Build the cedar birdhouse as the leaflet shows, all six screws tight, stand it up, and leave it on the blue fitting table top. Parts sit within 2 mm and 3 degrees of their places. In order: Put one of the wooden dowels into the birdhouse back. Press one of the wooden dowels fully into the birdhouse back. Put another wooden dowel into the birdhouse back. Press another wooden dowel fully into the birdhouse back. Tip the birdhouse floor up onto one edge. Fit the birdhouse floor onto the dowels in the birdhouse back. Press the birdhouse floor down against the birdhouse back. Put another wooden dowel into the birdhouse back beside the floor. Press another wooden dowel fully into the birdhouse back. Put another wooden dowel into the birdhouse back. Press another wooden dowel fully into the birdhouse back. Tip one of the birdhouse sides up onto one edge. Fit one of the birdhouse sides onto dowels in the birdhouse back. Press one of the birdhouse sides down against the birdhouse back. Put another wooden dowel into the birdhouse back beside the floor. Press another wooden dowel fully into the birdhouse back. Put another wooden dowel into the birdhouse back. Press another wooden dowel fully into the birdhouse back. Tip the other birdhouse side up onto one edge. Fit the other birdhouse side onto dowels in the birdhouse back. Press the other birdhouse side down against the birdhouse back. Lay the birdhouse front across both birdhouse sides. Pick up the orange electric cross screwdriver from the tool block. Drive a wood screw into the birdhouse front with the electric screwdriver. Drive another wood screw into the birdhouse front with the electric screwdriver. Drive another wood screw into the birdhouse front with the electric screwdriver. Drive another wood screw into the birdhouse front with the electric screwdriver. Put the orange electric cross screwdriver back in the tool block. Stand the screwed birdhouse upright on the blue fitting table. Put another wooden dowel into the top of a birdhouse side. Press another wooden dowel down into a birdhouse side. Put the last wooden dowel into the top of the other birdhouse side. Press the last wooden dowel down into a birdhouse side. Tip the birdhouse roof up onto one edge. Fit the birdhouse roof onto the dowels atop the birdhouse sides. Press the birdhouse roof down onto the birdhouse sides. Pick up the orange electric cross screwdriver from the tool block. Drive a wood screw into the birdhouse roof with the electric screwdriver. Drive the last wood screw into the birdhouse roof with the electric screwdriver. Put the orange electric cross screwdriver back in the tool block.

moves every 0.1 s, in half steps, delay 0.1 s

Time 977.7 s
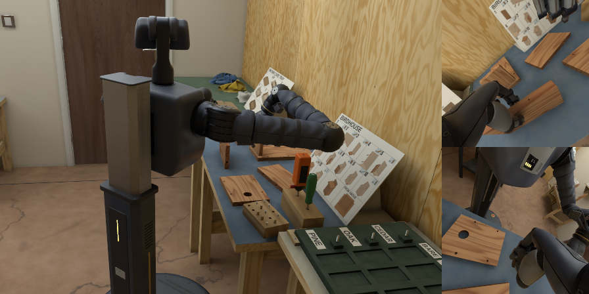C523 R543645590511599501401511503000t521544580i518547624m506544574r490540566l477538559e592608522 L518661638500600500401500490015t515470625i524440626m507440625r490460566l479461560e421638659

L500498500i498511496r500500497l501500497
L498486500i498512496m499512495r500500497l501499497
L500470500
L500454500r500500497l500500498e510472510
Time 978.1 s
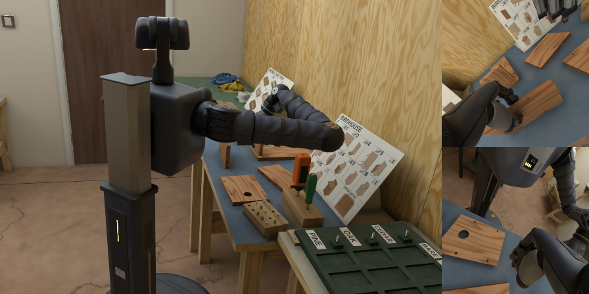C523 R543645590511599501401511503000t521544580i518547624m506544574r490540566l477538559e592608522 L518660638500600500401500490012t515468624i523441625m506441625r490460562l479461556e421638659

L500444498r500499497l500500498e514466512
R500500500 L500448498
L500460500r500499497l500499498
L500478502
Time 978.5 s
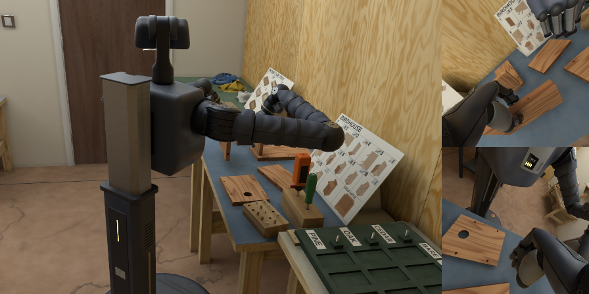C523 R543645590511599501401511503000t521544580i518547624m506544574r490540566l477538559e592607522 L518650638500600500401500490012t515468624i523441625m506441625r490459559l479460553e423632661

hold
L500498500r500499499l500499499
hold
hold
R500492500e500492500 L498490500e498492500
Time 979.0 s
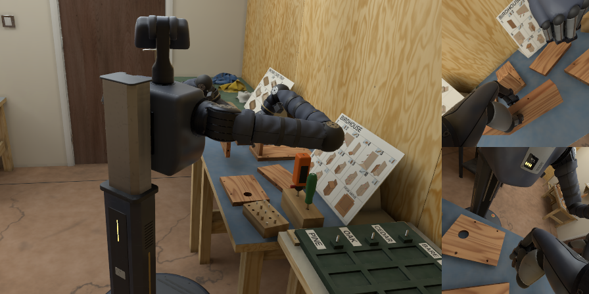C523 R543645590511599501401511503000t521544580i518547624m506544574r490540566l477538559e592607522 L518647638500600500401500490012t515468624i523441625m506441625r490458556l478458551e424631662

R500478500e500478500 L498476500e498478500
R500462500e500462500 L500462500e498462500
R498450498e500454500 L500452498e500452502
R498442498e500450500 L500442498e502448502
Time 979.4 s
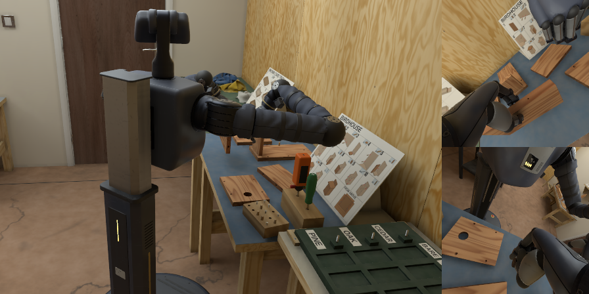C523 R543639590511599501401511503000t521544580i518547624m506544574r490540566l477538559e592603522 L518642638500600500401500490012t515468624i523441625m506441625r490458556l478458551e424626662

R500446500e500452500 L498444500e502450502
R500452500e500454500 L500450500e500454500
R500456500e500456500 L500456500r499499499e500456500
R500458500e500456500 L500456500e500456500
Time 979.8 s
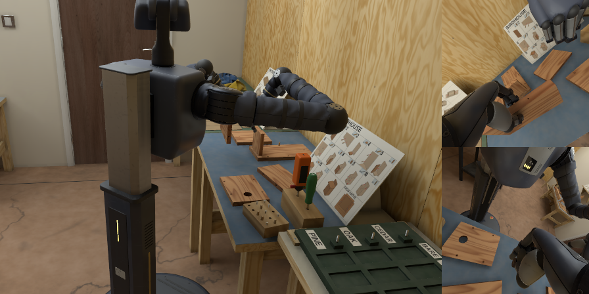C523 R543628590511599501401511503000t521544580i518547624m506544574r490540566l477538559e592593522 L518630638500600500401500490012t515468624i523441625m506441625r490458556l478458551e425616662

R500458500e500456500 L500456500e500456500
R500458500e500456500 L500456500e498458500
R500464500e500458498 L500466500e496462498
R500480500e500472498 L500480498e494474500
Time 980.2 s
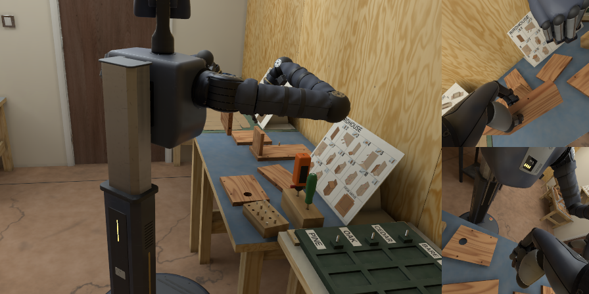C523 R543619590511599501401511503000t521544580i518547624m506544574r490540566l477538559e592583522 L518621638500600500401500490012t515468624i523441625m506441625r490457556l478458551e425606662

Le496490500
hold
hold
B501500499
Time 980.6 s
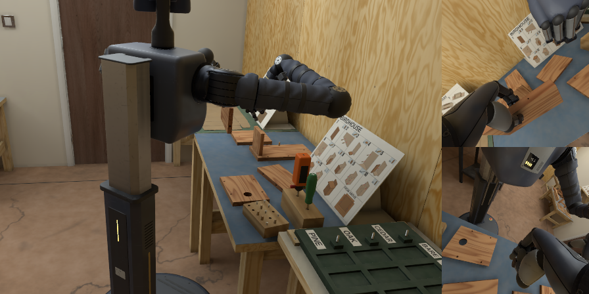C523 R543617590511599501401511503000t521544580i518547624m506544574r490540566l477538559e592580522 L518620638500600500401500490012t515468624i523441625m506441625r490457556l478458551e424603662

B508500492
B522500479
R504502502 B538499465
R510504506 B549498454
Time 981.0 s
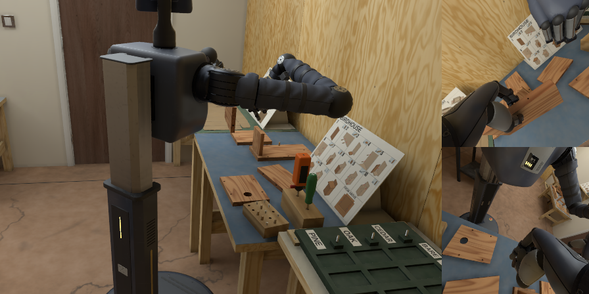C523 R547616591511599501401511507000t521544580i518547624m506544574r490540566l477538559e594580522 L524619639501600500400501494012t515468624i523441625m506441625r490457556l478458551e430603666

B556497447
L506500500500502500500 B557497446
B553498451
B544498460
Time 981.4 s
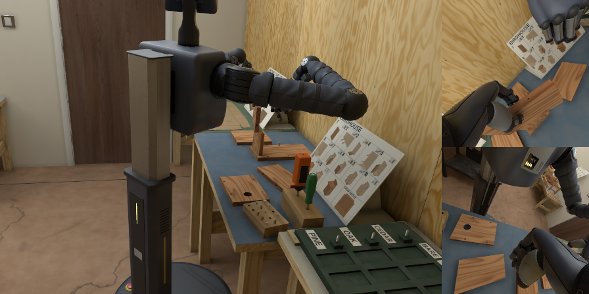C523 R570617595510599498403511522000t521544580i518547624m506544574r490540566l477538559e603580518 L555620647500600500401500510012t515468624i523441625m506441625r490457556l478458551e463603686

L494496498t501479493 B531499471
B515500486
L490496498
hold
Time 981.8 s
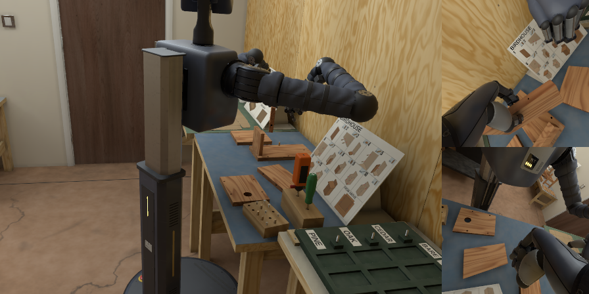C523 R581618596510599498405510529000t521544580i518547624m506544574r490540566l477538559e609580516 L569620649500600500401500517012t515469625i523441625m506441625r490457556l478458551e483603695

R492496498
hold
hold
hold
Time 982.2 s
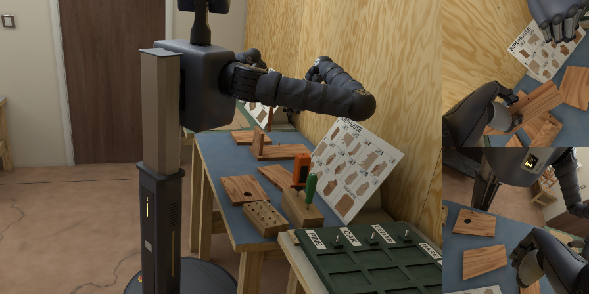C523 R579617595511599498405511528000t521544580i518547624m506544574r490540566l477538559e609580516 L567620648500600500401500517012t515469625i523441625m506441625r490457556l478458551e483603695

hold
hold
hold
hold
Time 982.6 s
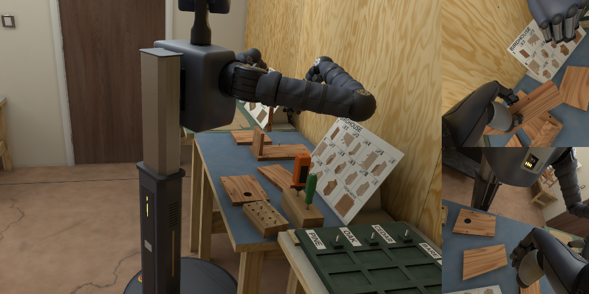C523 R579617595511599498405511529000t521544580i518547624m506544574r490540566l477538559e609580516 L567620648500600500401500517012t515469625i523441625m506441625r490457556l478458551e483603695

L502504504500492500500
L502508508500482500500
L502512512500474500500
L504516514500468500500
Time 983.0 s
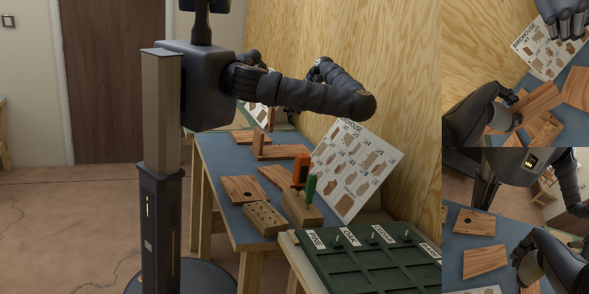C523 R579617595511599498405511529000t521544580i518547624m506544574r490540566l477538559e609580516 L568621649500600500400500508012t515469625i523441625m506441625r490457556l478458551e483604695

L504518516500464500500
L504518518500462500500
L504518518500462500500
L504518516500462500500
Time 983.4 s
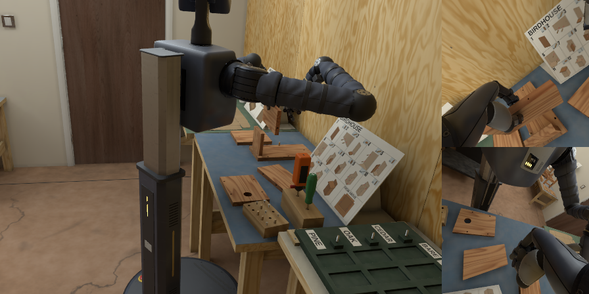C523 R579617595511599498405511529000t521544580i518547624m506544574r490540566l477538559e609580516 L569625653500600499402500482012t515469625i523441625m506441625r490457556l478458551e483606694

L504518516502462500500
L506518516502462500500
L506518518500464500500
L506518516500464500500
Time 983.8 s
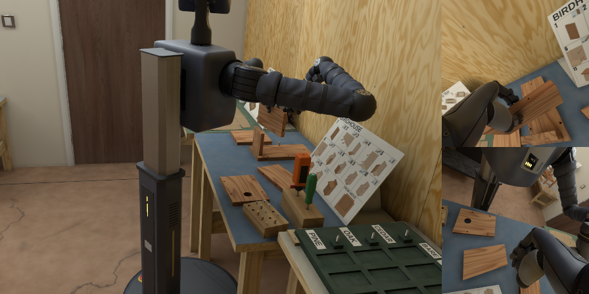C523 R579617595511599498405511529000t521544580i518547624m506544574r490540566l477538559e609580516 L570629657500600500410500455012t515469625i523441625m506441625r490457556l478458551e486609692

L504518518500462500500
L504518516500462500500
L504520518500462500500
L504518516502464500500e518506486
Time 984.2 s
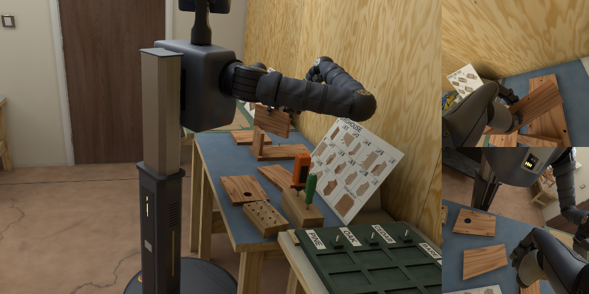C523 R579617595511599498405511529000t521544580i518547624m506544574r490540566l477538559e609580516 L570634660501600499426500433012t515469625i523441625m506441625r490457556l478458551e488612689

L504518516502464502500e520504486
L506518516500462500500e520506482
L506518516500462500500
L504518518500464500500
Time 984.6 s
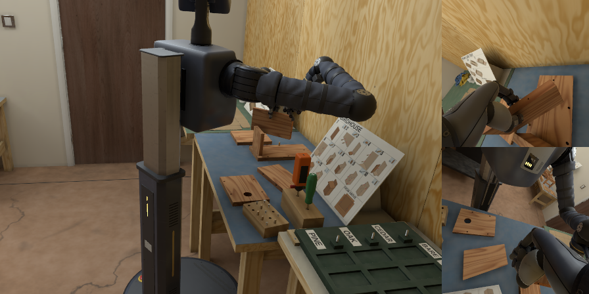C523 R579617595511599498405511529000t521544580i518547624m506544574r490540566l477538559e609580516 L572638664500600500448500415012t515469625i523441625m506441625r490457556l478458551e492614685

L504518518500464500500
L504518516500462500500e520506482
L506518516500462500500e524482497
L506518516500462500500e526458511
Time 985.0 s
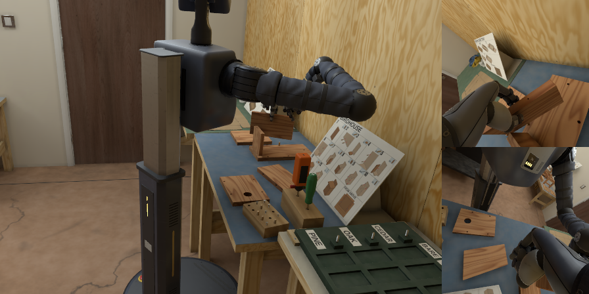C523 R579617595511599498405511529000t521544580i518547624m506544574r490540566l477538559e609580516 L572642668500600499473499404012t515469625i523441625m506441625r490457556l478458551e496616681

L504516518500462500500e524450515
L504518518500464500500e526454509
L504516518500464500500e524462503
L504516518500464500500e524470497
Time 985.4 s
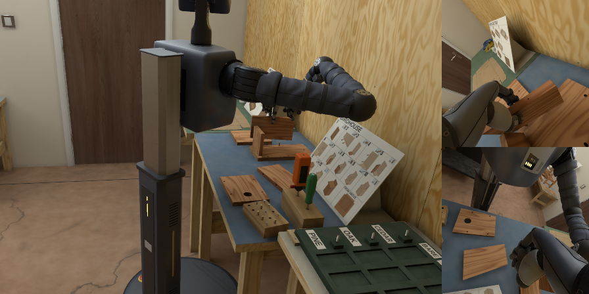C523 R579617595511599498405511529000t521544580i518547624m506544574r490540566l477538559e609580516 L574646672501600500500500400012t515469625i523441625m506441625r490457556l478458551e501607683

L504512514500470500500e520478494
L504510510500478500500e516486494
hold
hold
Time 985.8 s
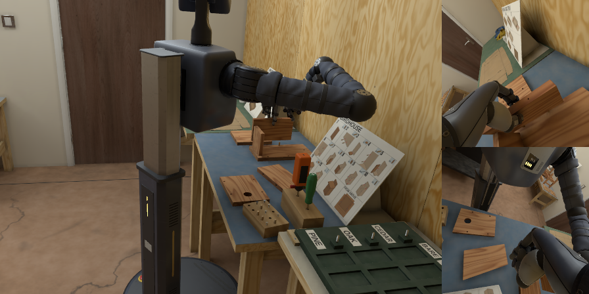C523 R579617595511599498405511529000t521544580i518547624m506544574r490540566l477538559e609580516 L574649675501600500520500402012t515469625i523441625m506441625r490457556l478458551e505602683

L498498500500500500500
hold
Lm500512494
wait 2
L498504498
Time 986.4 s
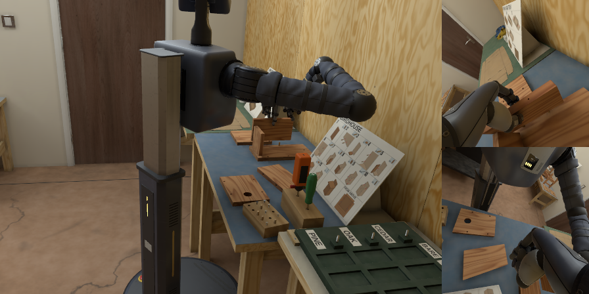C523 R579617595511599498405511529000t521544580i518547624m506544574r490540566l477538559e609580516 L574649675501600500520500402012t515469625i523441625m507441625r490457556l478458551e506602683

L496510496e500494502
L496514496e500490504
L496514498e500490504
L498514500e502492502
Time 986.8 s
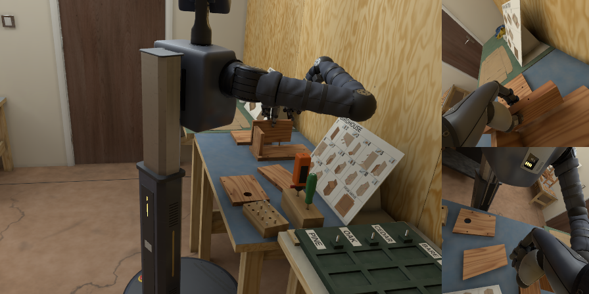C523 R579617595511599498405511529000t521544580i518547624m506544574r490540566l477538559e609580516 L574652674500600500520500402012t515469625i523441625m507441625r490457556l478458551e505601683

L500510500e502492502
L500510500e502492502
L500510500e502492502
L500510500
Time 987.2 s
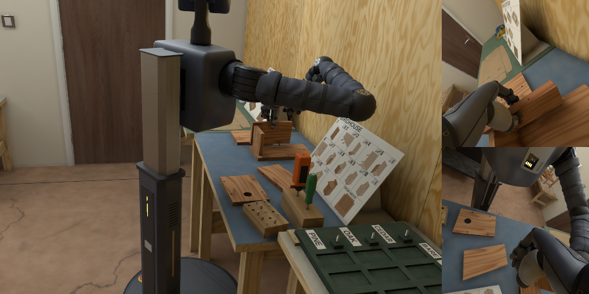C523 R579617595511599498405511529000t521544580i518547624m506544574r490540566l477538559e609580516 L573653674501600500520500402012t515469625i523441625m507441625r490457556l478458551e506599683

hold
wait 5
L502500502
hold
hold
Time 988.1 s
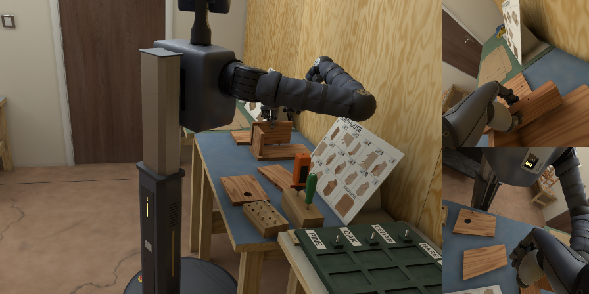C523 R579617595511599498405511529000t521544580i518547624m506544574r490540566l477538559e609580516 L573653674501600500520500402012t515469625i523441625m507441625r490457556l478458551e506598684

hold
hold
L500500500
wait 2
Lt503479493m499511495
R500500502 Lt502483495i498509497m499509496
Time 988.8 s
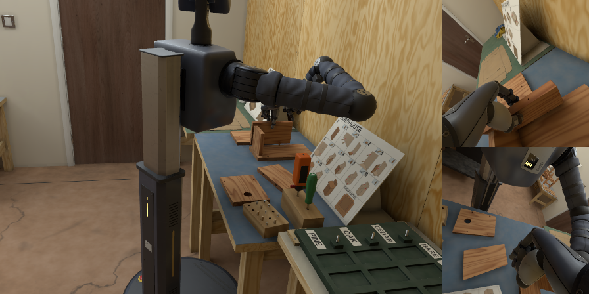C523 R579617595511599498405511529000t521544580i518547624m506544574r490540566l477538559e609580516 L573653674501600500520500402012t515469625i523441625m507441625r490457556l478458551e506598684

R496506518504506500500 L500504500t501493499i499503499m500503499
R489514538508514498500 L500508498t500501500i500499500m500499500e504492500
R483522560512522496500 Lt500502500i501498500m500498500e504486502
R478526576514528494500 L500502500t500503500i500497500m500497500
